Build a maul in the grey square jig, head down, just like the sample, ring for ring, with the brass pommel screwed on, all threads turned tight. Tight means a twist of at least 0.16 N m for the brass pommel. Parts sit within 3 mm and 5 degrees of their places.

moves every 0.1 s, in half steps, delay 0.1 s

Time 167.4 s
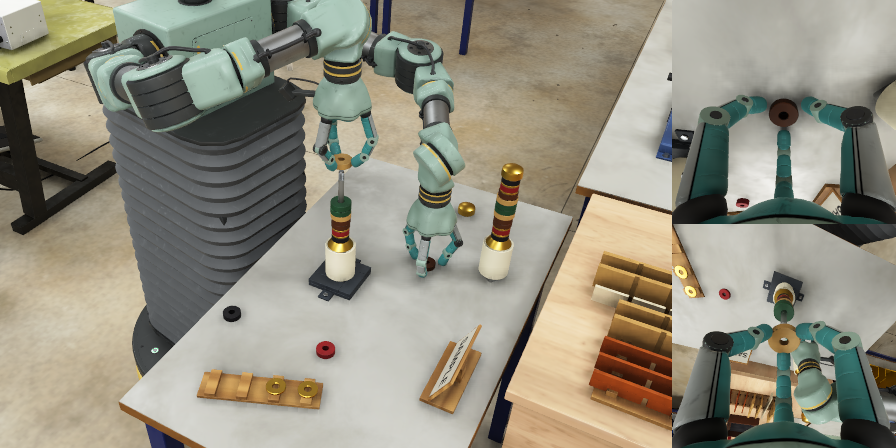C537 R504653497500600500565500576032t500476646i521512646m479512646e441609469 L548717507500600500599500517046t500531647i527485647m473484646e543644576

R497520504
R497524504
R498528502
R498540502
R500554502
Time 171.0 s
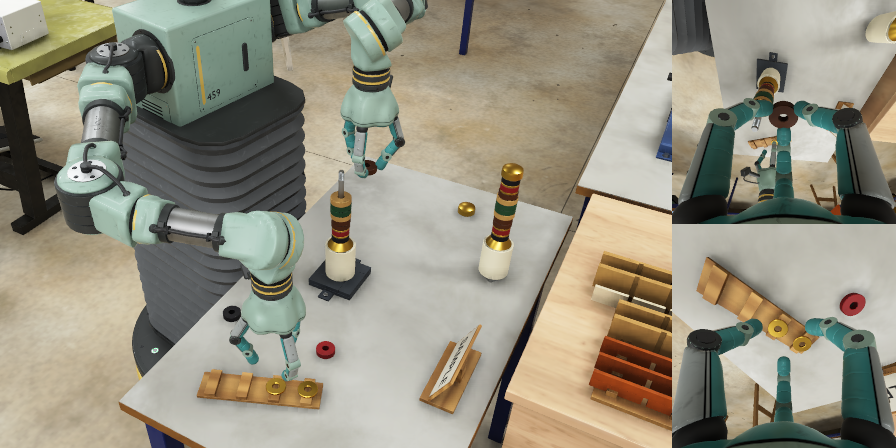C537 R479707429499600500600501496056t500464646i531518646m469518646e414644455 L513652498500600500599500517029t500522646i520488646m481489646e527601566

R502526492 L452460495m512507494
R500510498498504500500 L470480498
L485496501
hold
R499496504500500500500
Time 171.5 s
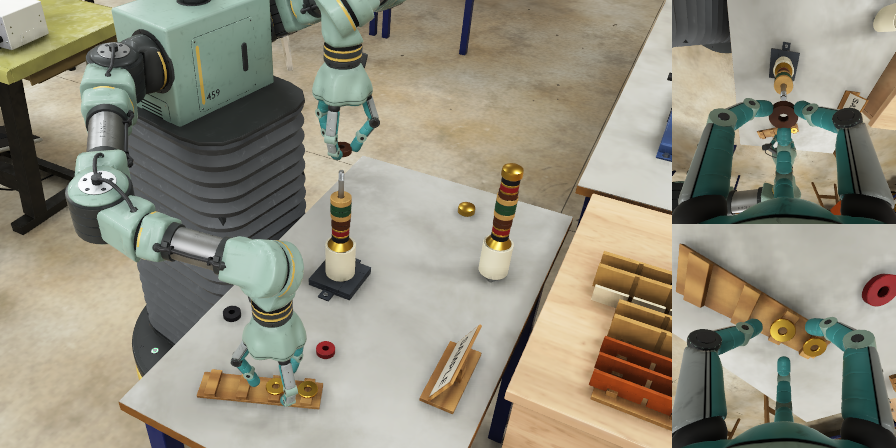C537 R479712426500600500600500491056t500464646i531518646m469518646e415646456 L505645497500600500598500517029t500522646i520488646m480489646e522598564

hold
hold
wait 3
L501498506
hold
hold
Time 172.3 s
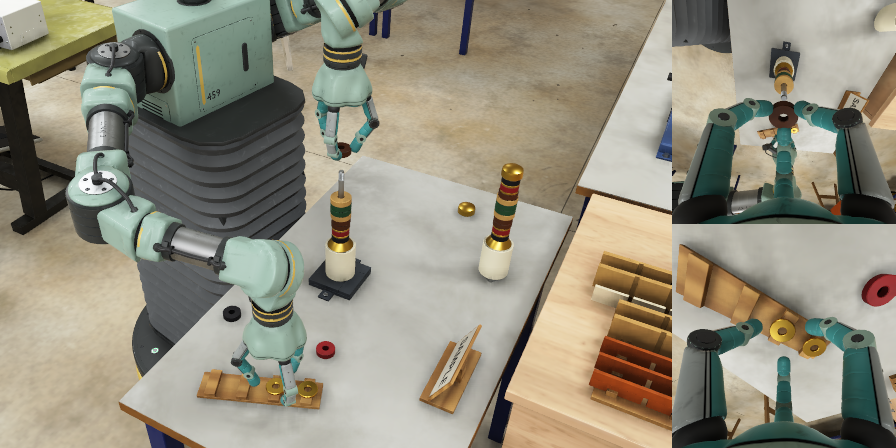C537 R479712427500600500600500491056t500464646i531518646m469518646e415646456 L505646497500600500599500517029t500522646i520488646m480489646e522598564

hold
R501500506t500502500i498499500m502499500 L501512504
R500508508t500504499i494497498m506497498 L501526504
R500516508t500502500i498499500m502499500 L501538506
R500520508t500505499i493496498m507496498 L501538504
Rt500498501i501501501m499501501 L499534504
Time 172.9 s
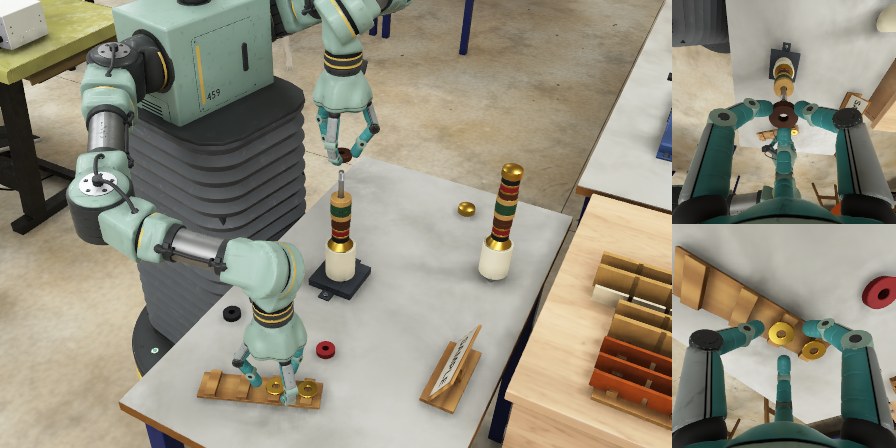C537 R479714427500600500600500491049t500467646i528516646m472516646e415648456 L505650497500600500599500517029t500522646i520488646m480489646e525602564

R499504504t500499501i502501501m498501501 L499526504
L499522504
L499518504
L499520504
L499524504
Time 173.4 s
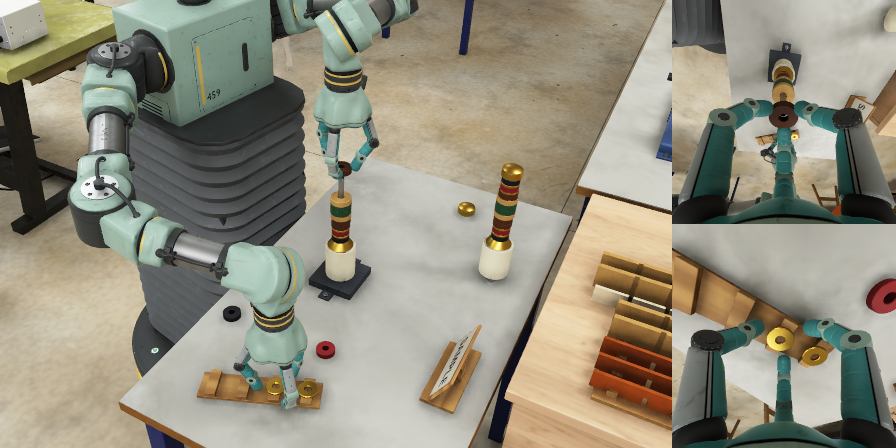C537 R479716427500600500600500491051t500466647i529517647m471517647e415648456 L505656497500600500599500517029t500522646i520488646m480489646e526605564

L499534504
L499542504
L499546504
L499544504
L499528504
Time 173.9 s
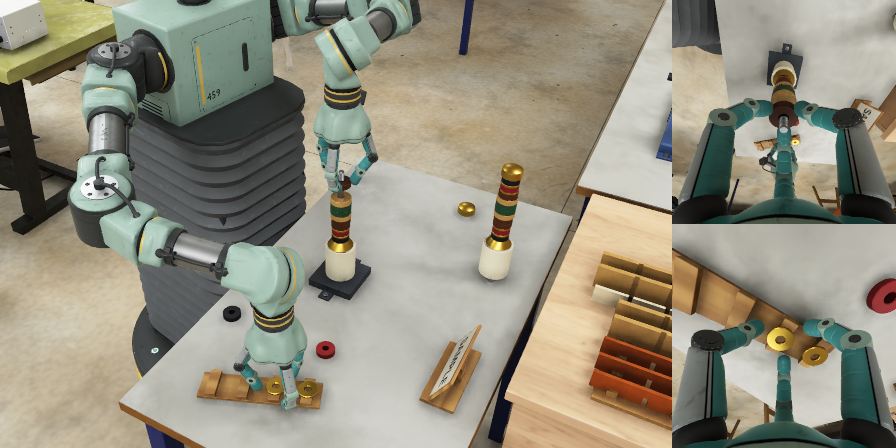C537 R479716427500600500600500491052t500466647i529517647m471517647e415648456 L505665497500600500598500517029t500522646i520488646m480489646e529611564

L499514504
hold
hold
hold
Rt500509500i493496500m507496500 Lt500495498i494504497m506503497
R499496504500502500500t500512500i490494500m510494500 L499494504t500501500i499500500m501500500
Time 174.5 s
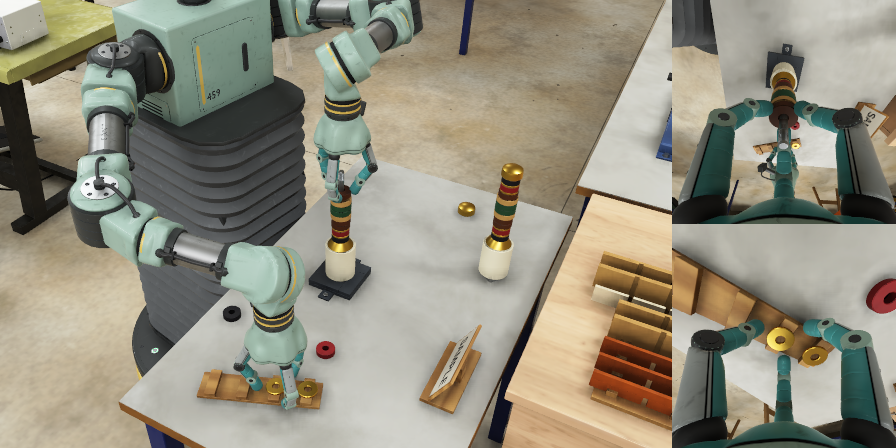C537 R479716427500600500600500491051t500466647i529517647m471517647e415648456 L505668497500600500599500517029t500522646i520488646m480489646e529612564

Rt500507500i495497500m505497500 L499478504t500502500i501499500m499499500
R499496504500500500500t500507498i491495497m509495497 L501458504500498500500t500503500i502499500m498499500
Rt500507497i490494496m510494496 L511440506500494500500t500503500i503498500m497498500
Rt500503500i497499500m503499500 L524434513500492500500t500508500i507496500m493496500
Rt500506498i493496497m507496497 L551446522500490500500t500512500i511494500m489494500
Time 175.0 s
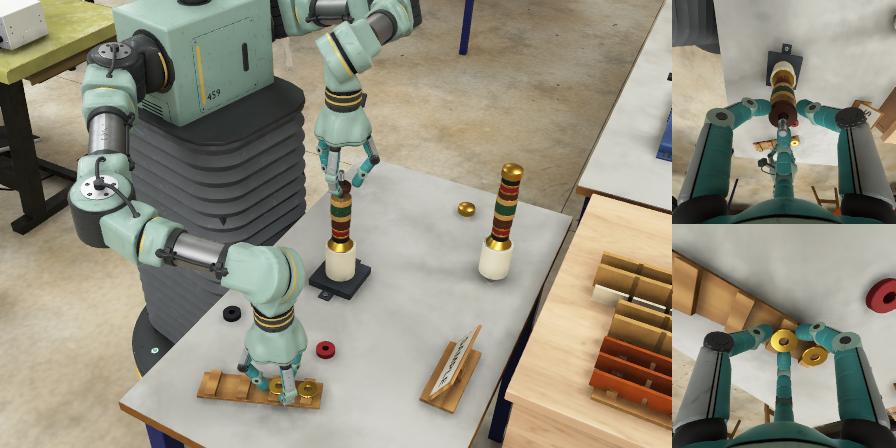C537 R479716428500600500600500491029t500478646i519511645m481511645e415648456 L506661497500600500598500519036t500526646i522487646m477487646e528607565

Rt500515493i482489490m519490490 L575468535500488500500t500511500
Rt500521489i474484483m527485483 L597498548500484500500
Rt500518491i477486486m523487486 L609522558500482500500
R501484504500498500500t500515492i480488488m520488488 L612542565500482500500e566540560
R500470508t500515493i481488489 L609552568500482500500
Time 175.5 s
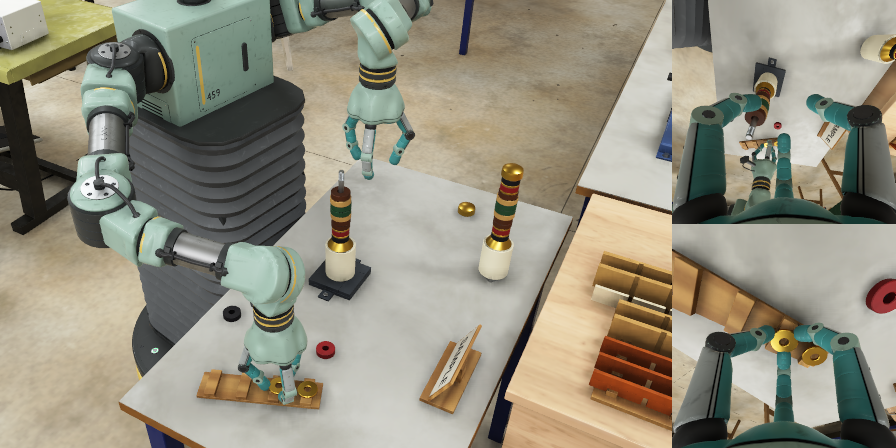C537 R479716428500600500600500491026t500479645i518511645m482510645e415648456 L524658505500600500596500529059t500538646i532481646m467481646e538607576

R506446522500494500500m520489489 L603560569500482500500
R509430536500492500500t500516492i480487488m521489488 L598564572500482498500
R517410556500488500500 L593568575500482498500
R523400572500486500500 L590570579500482500500
R527392581500484500500 L586574580500482500500
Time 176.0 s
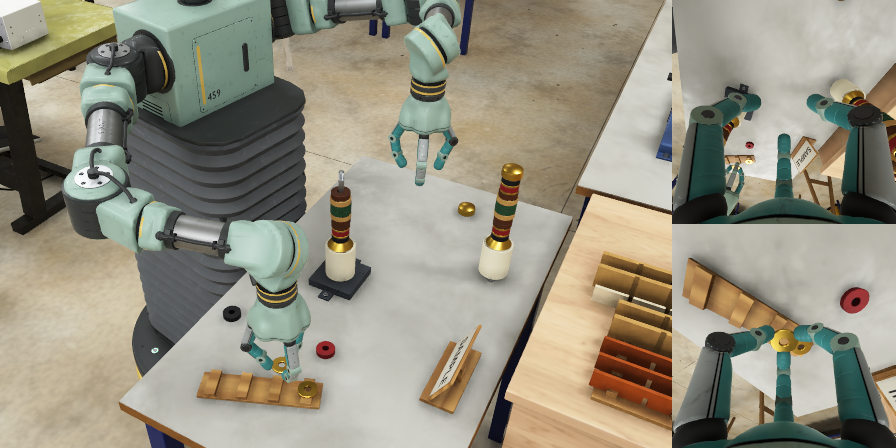C537 R482703434500600500600500497026t500479645i518511645m481510645e414640455 L546672520500600500591500542060t500538646i533481646m467481646e551617592

R528392585500482500500 L584576582500482500500
R530394587500482500500 L579580583500482500500
R529398591500484500500 L575582584500482500500
R530400594500484500500 L569586585500482500500
R532402594500484500500 L565586584500482498500
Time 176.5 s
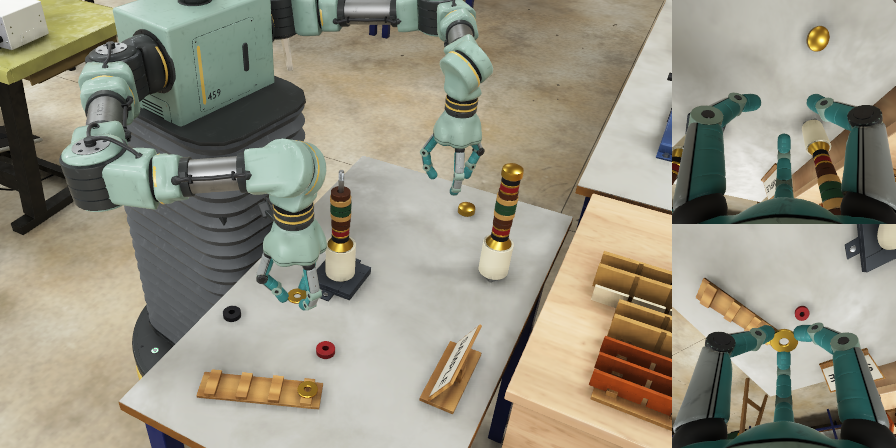C537 R488681452500600499600500509026t500479645i518511645m481510645e418628456 L563689537500600500584500554060t500538646i533481646m467481646e558629609

R532404596502482500500 L557590581500482498500
R534406598502482502500 L547588572500482500500
R533410600502484502500 L531578551500486500500
R533414602500484500500 L517562530
R534418605500484500500 L506538513
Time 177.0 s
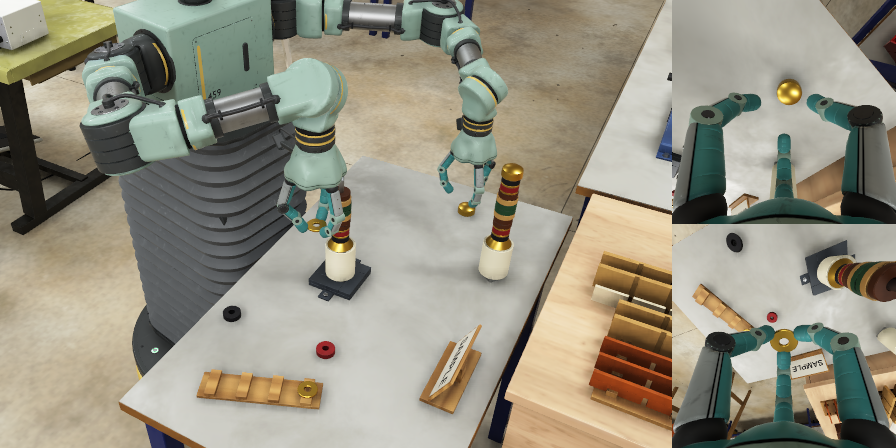C537 R496661472500600500598500521026t500479645i518511645m481510645e429615462 L574708552500600500577500564060t500538646i533481646m467481646e560640620

R534422605500484500500
R531434600500484500500
R527450589500486500500
R520474565
R512490541502494498500
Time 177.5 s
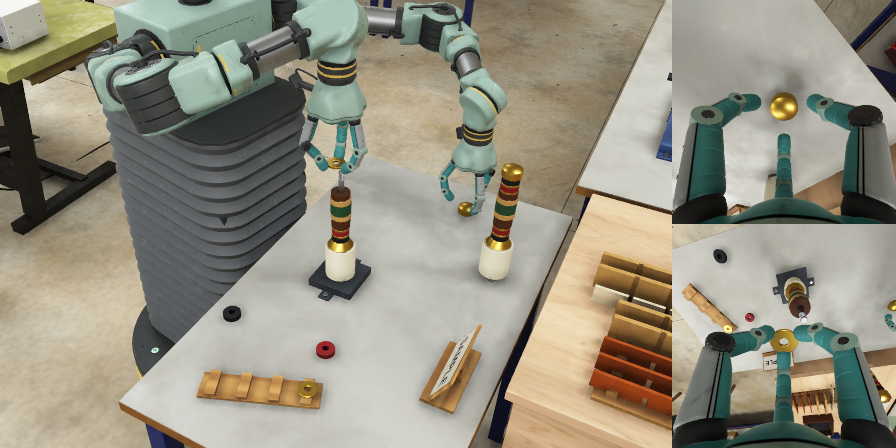C537 R503647493500600499595501533026t500479645i518511645m481510645e441606470 L575712553500600500577500564060t500538646i533481646m467481646e560641621

R504500519
R498502508
hold
R498498502500500500500
hold
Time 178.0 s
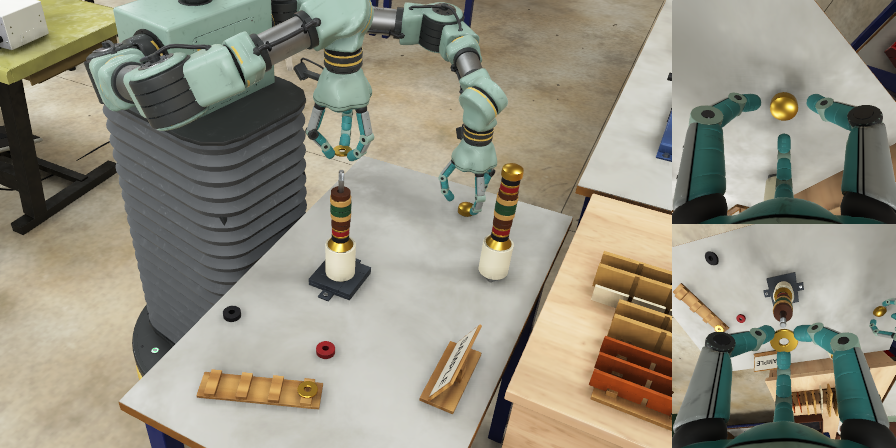C537 R505647497500600500594500534026t500479645i518511645m481510645e442607470 L575712552500600500577500564060t500538646i533481646m467481646e560641621

hold
hold
hold
Rm522489487
R494498499 L496496499
L496496497
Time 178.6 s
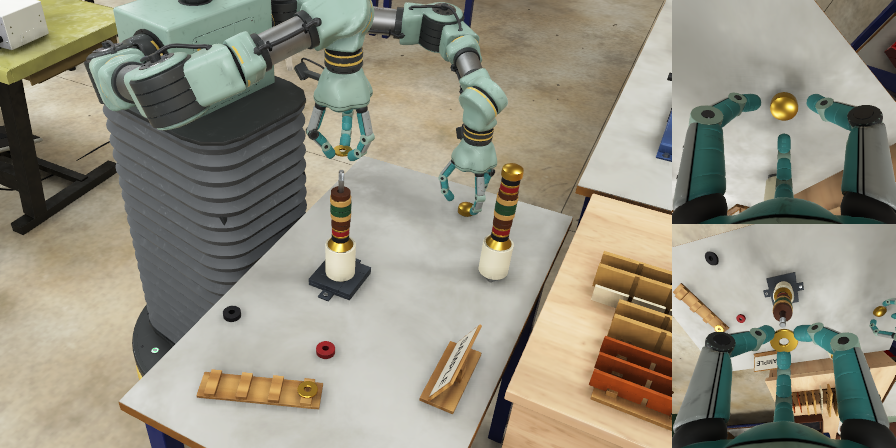C537 R505647497500600500594500534026t500479645i518511645m482511645e442607470 L575712553500600500577500564060t500538646i533481646m467481646e560641621

hold
R496498499 L496496497
hold
hold
hold
R496512499 L498504502t500496500i496502500m504502500
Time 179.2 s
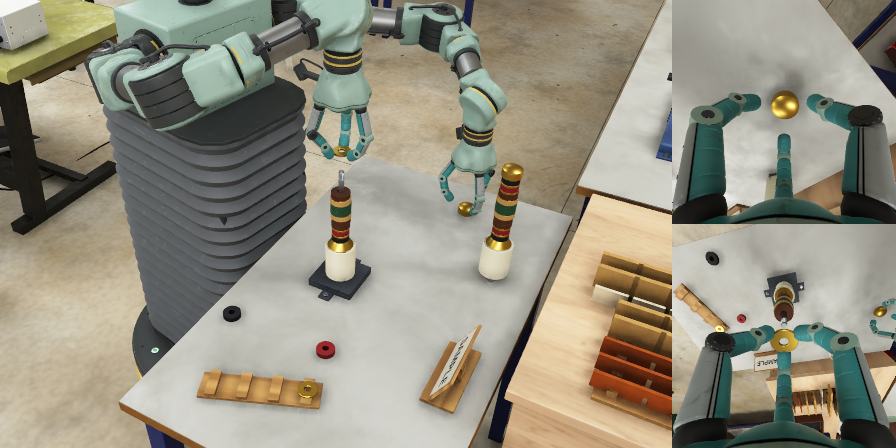C537 R504647497500600500594500534026t500479645i518510645m482511645e442607470 L575712552500600500577500564060t500538646i533481646m467481646e560641620

R496526499 L498514502
R496538499 L500526502t500496500i496502500
R498540500 L500530500i498502500m502501500
R498534502 L498522500t500491498i488507497m511507497
R498526502 Lt500498500i497502500m503502500
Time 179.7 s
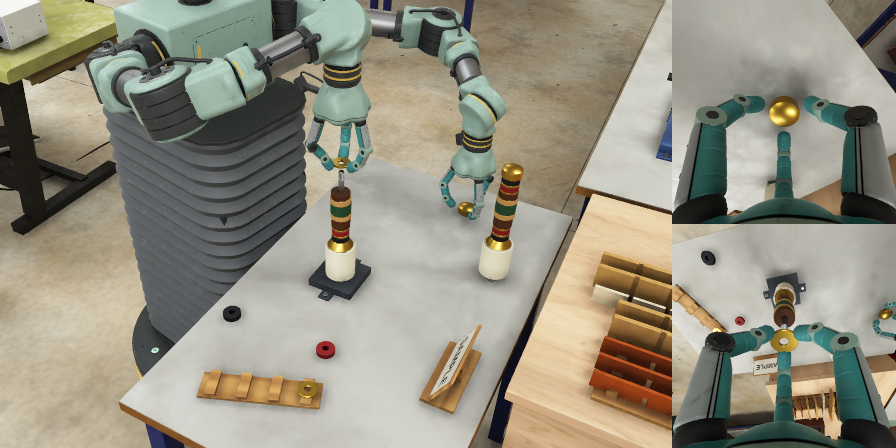C537 R504655496500600500594500534026t500479645i518510645m482511645e442612468 L575717552500600500577500564048t500532646i527484646m472484646e560644620

R496520501 Lt500491498i489506497m510506497
R496520501 Lt500504501i505497502m495497502
R498524502
R498530502 Lt500506502i508496502
R498538500 Li504498501m497498501
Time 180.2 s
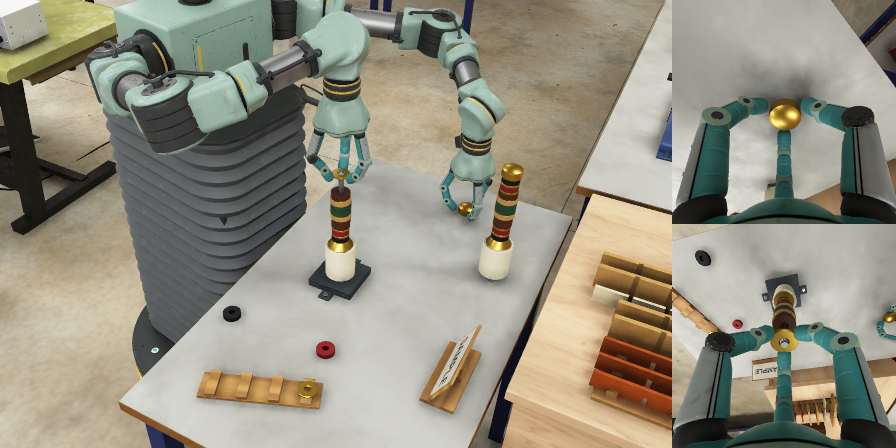C537 R504660497500600500594500534026t500479645i518510645m482511645e442616467 L575717552500600500577500564047t500532646i527484647m473485646e560644620

R498542500 Lt500501500
R498532502
hold
hold
hold
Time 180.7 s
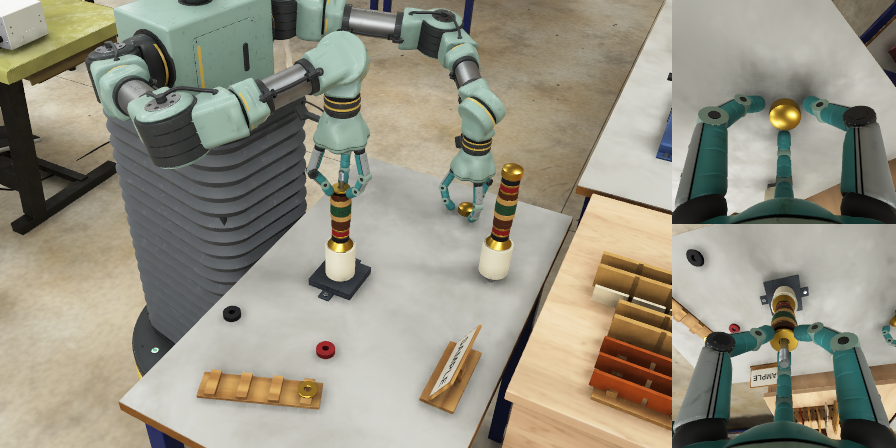C537 R504666497500600500594500534026t500479645i518510645m482511645e442620466 L575717552500600500577500564050t500533646i529483647m472484647e560644620

Rt500512495i484490492m516491492
R496494499500502500500t500504499i494497498m506497498
R496480499t500499500i501500500m499500500
R494462499500500500500t500498500i502501500m498501500
R485442495t500497499i502501499m498502499
R468434488t500496500i503502500m497502500
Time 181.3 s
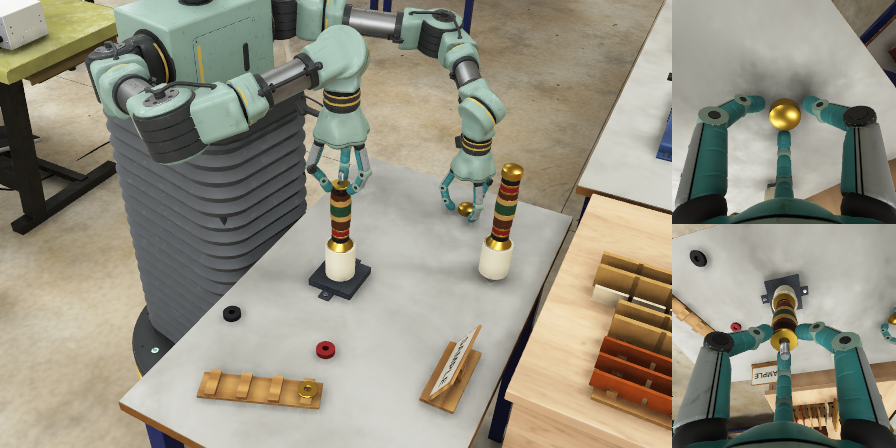C537 R504662496500600500594500534032t500477646i521512646m479512646e442617467 L575717552500600500577500564050t500533646i529483647m472484647e560644620

R447440471t500490500i509506500m490506500
R429458455t500490501i509505501m491505501
R422488440i507504501
R423516428t500496501m496502501
R435548418
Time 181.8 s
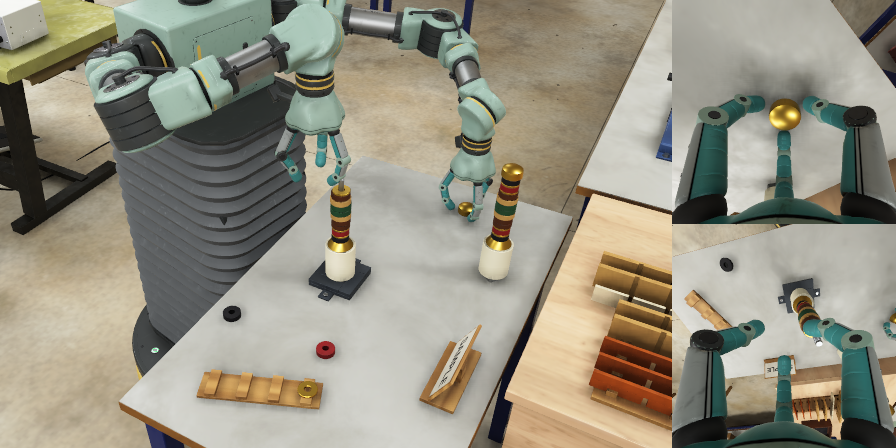C537 R491655487500600500594500534053t500466646i530517646m471517646e427613462 L575717552500600500577500564050t500533646i529483647m472484647e560644620

R452572415
R472592415
R489602420
R503608425
R514610429
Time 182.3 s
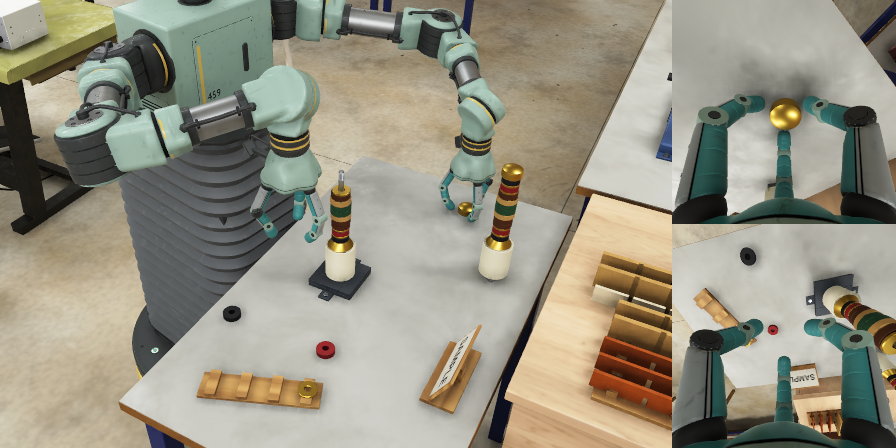C537 R485674469500600501594500534054t500465647i530517646m469518647e416625456 L575717552500600500577500564050t500533646i529483647m472484647e559644620

R523612433
R532612439
R538612442
R541610447
R542602453
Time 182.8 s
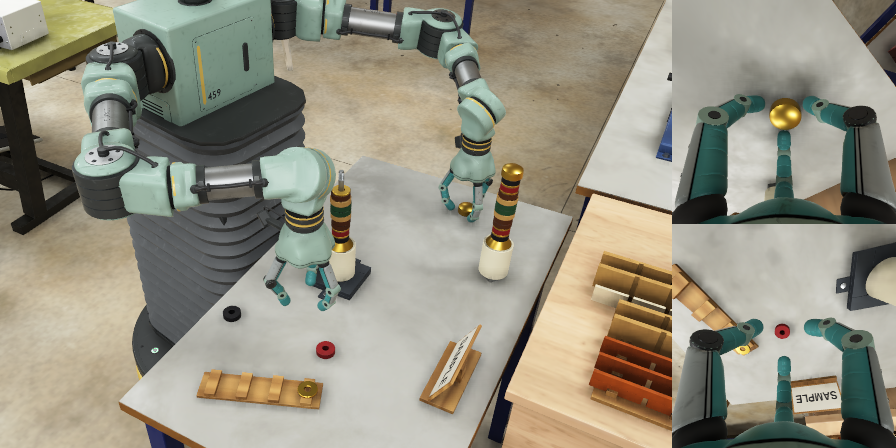C537 R492698455499600501594500534054t500465647i530517646m469518647e421639457 L575717552500600500577500564050t500533646i529483647m472484647e560644620

R538590463
R529568475
R517548487
R507524495
hold
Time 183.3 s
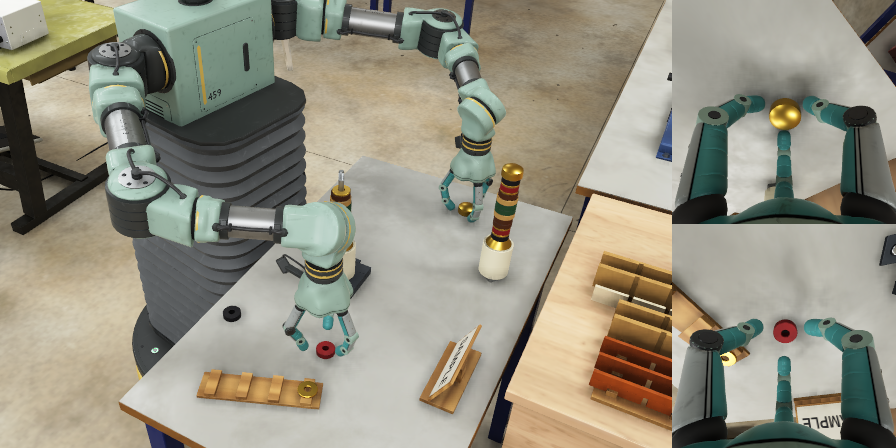C537 R497713449499600500594500534054t500465647i530517646m469518647e428647459 L575717552500600500577500564050t500533646i529483647m472484647e560644620

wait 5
R500496502
hold
hold
hold
R500504502t500505500i497498500m504498500
R500510502i496498500m504497500
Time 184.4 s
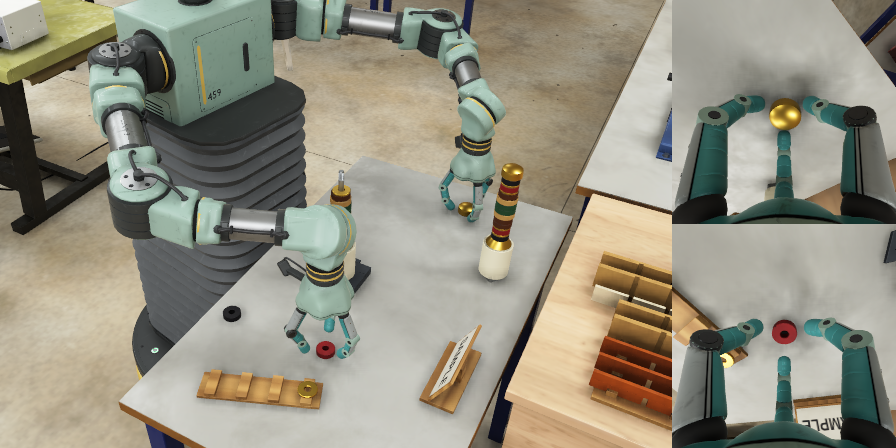C537 R498714449500600500594500534053t500465647i530517646m470518647e428647459 L575717552500600500577500564050t500533646i529483647m472484647e559644620

R500516502m504497500
R500518502t500506498i492496498m508495498
R500514502t500501500i499499500m501499500
hold
Rt500498501
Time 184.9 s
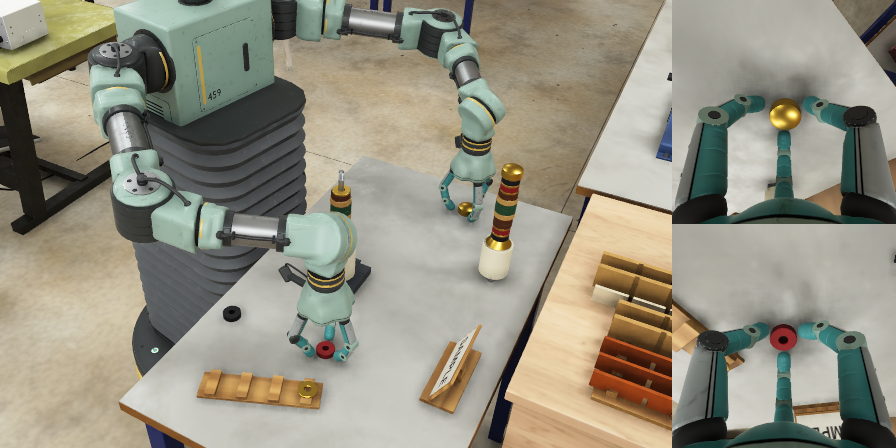C537 R498717450500600500594500534041t500471646i524514646m475514646e429649460 L575717552500600500577500564050t500533646i529483647m472484647e560644620

R498498502
hold
Rt500504500i497498500m504498500
R498498502t500505500i496498500
R498500502t500505500m504498500
Rt500505500i496498500m504498500
Rt500504500i496498500m504498500
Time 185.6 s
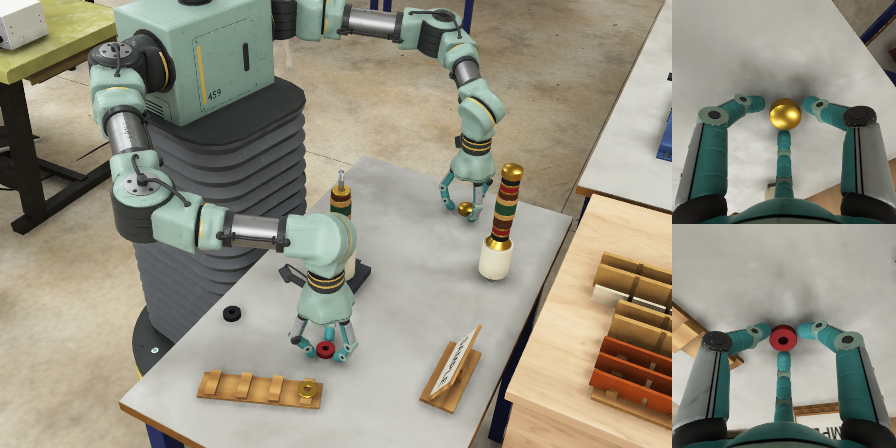C537 R498717450500600500594500534035t500475647i522513646m478513646e429649460 L575717552500600500577500564050t500533646i529483647m472484647e560644620

Rt500510496i488493495m513493495
Rt500519491i478487487m523487487
R497488504t500516492i480488488m520488488
R497472506t500514494i482490491m517489491
R491446517i482491491
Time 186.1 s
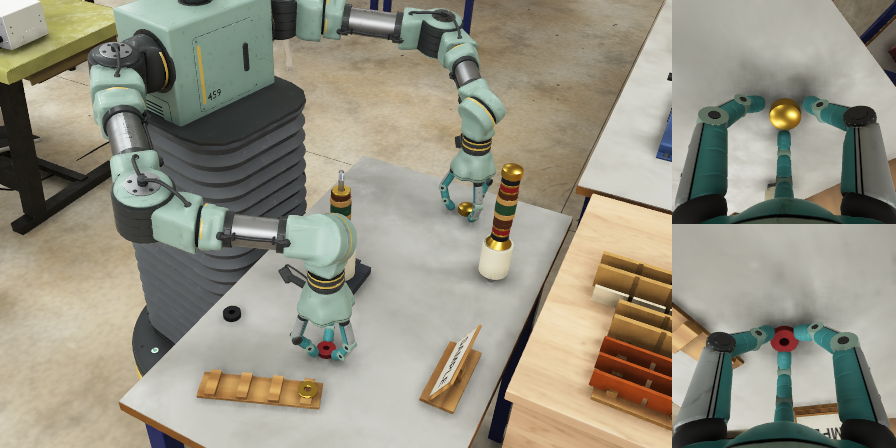C537 R498717450500600500594500534027t500479646i519510645m482511645e428649460 L575717552500600500577500564050t500533646i529483647m472484647e560644620

R484426528
R479406543
R479390555
R482382562
R485380566
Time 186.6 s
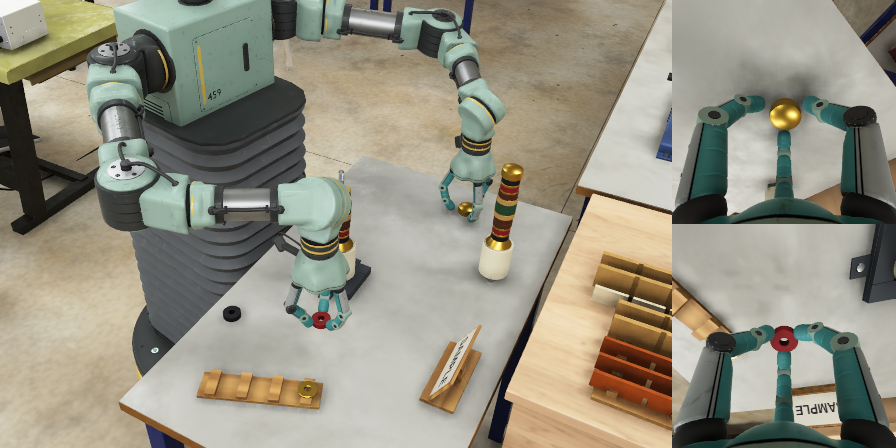C537 R495700457500600500594500534027t500479646i519510645m482511646e424638457 L575717552500600500577500564050t500533646i529483647m472484647e560644620

R488380569
R492380570
R498382573
R502384574
R509386577
